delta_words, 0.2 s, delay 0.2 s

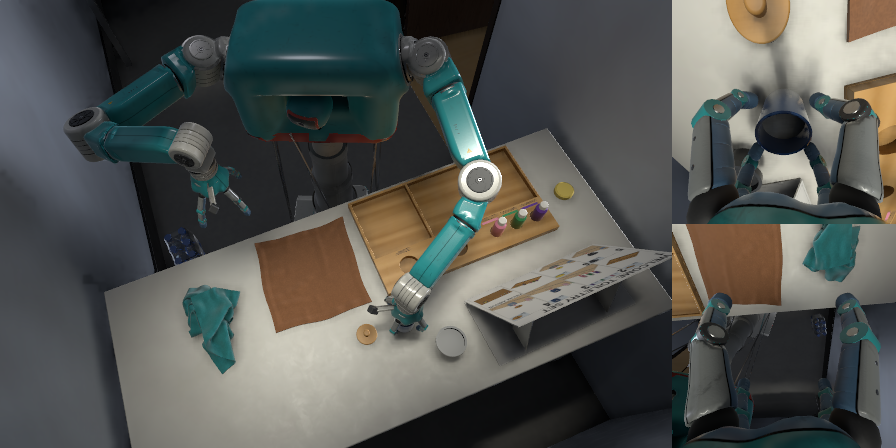R -331 995 559, 1 100 -1, -88 1 48, 126, tips 0 -73 123, 72 0 123, 0 72 123, -72 0 123. L 104 1301 353, 0 100 0, -78 0 63, 73, tips 0 43 123, 44 0 123, 0 -43 123, -43 0 123. Base. Camera 1355, -6 90 44, 100 6 0

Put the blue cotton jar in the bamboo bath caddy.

R right 0t500500500i500500500m500500500r500500500 L left 1 down 1 tipaway 0 close 2t500498500i498500500m500502500r502500500 B500500500
